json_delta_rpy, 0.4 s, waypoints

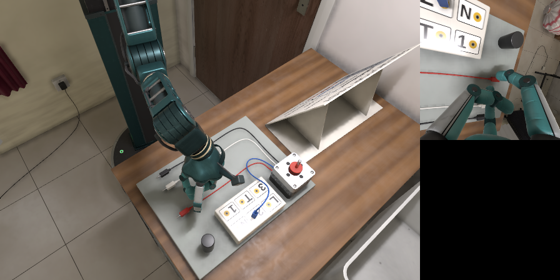R 580 -11 929, 32 -23 -92, -8 -97 22, 33, tips 0 30 106, 19 11 152, -19 11 152. Base. Camera 820 -107 1607, -48 24 -84, 41 91 2

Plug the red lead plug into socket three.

{"arm": {"position": {"x": -6.9, "y": -25.0, "z": -20.5}, "rotation": {"roll": -22.4, "pitch": 16.6, "yaw": 4.9}, "thumb": {"thumb_x": 0.0, "thumb_y": 0.1, "thumb_z": -0.1}, "index": {"index_x": -0.4, "index_y": -0.6, "index_z": 0.0}, "middle": {"middle_x": 0.1, "middle_y": 0.1, "middle_z": 0.0}}}
